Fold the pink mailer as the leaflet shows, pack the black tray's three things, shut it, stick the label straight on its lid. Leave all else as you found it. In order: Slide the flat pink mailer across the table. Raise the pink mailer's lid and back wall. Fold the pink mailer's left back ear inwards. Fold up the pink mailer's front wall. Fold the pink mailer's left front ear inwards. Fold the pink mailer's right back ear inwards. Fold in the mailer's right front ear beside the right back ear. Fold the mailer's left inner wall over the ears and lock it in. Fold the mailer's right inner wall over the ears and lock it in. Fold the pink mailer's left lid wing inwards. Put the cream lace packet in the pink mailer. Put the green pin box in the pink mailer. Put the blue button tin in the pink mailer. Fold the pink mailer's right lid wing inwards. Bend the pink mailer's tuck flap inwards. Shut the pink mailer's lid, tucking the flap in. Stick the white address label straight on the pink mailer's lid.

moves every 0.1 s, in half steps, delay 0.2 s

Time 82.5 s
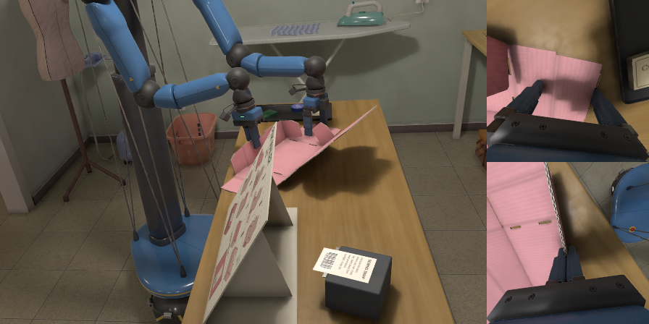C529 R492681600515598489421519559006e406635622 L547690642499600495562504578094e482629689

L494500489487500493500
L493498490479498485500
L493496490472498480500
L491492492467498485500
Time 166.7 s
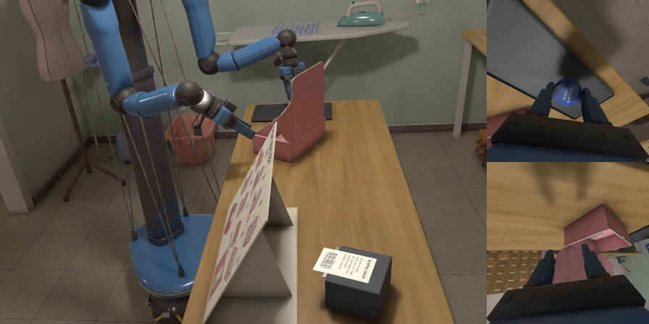C529 R490660584573567513477507597052e385638623 L536676694513598486591494540052e451638711

hold
L498490484500492500500
L497482463499484501500
L495472436499472501500
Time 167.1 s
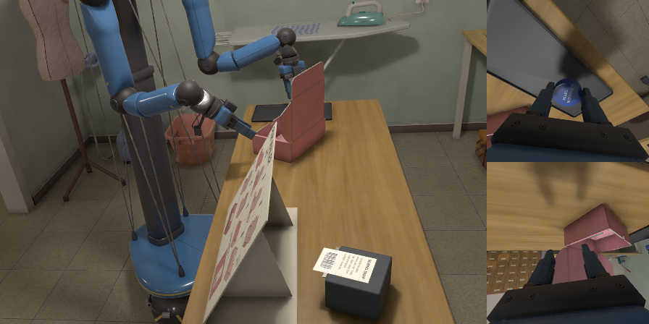C529 R490660584573567513477507597052e385638623 L536676694513598486591494541052e451638711

L495462414497462503500
L495460397496456501500
L492468391496454501500
L482478390496462504500
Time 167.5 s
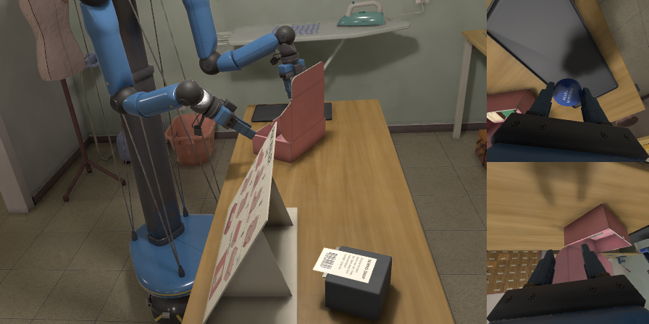C529 R490660584573567512477507597052e385638623 L535669678515598488579495562052e455638709

L472488391499472507500
L460502396500484508500
L450514403501494507500
L453534420503498508500
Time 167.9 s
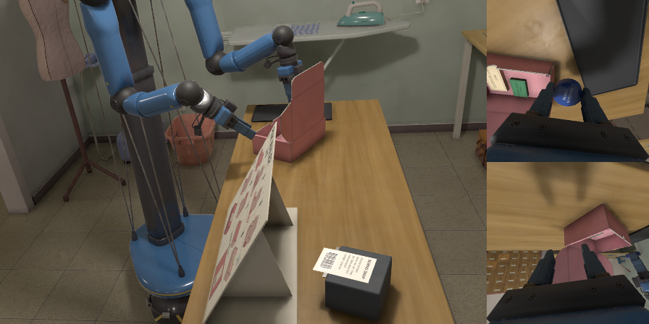C529 R490660584573567512477507597052e385638623 L531665654515598491560498580052e461637701

L466554438503500508500
L481574465504500507500
L493582484
L501570496500500503500
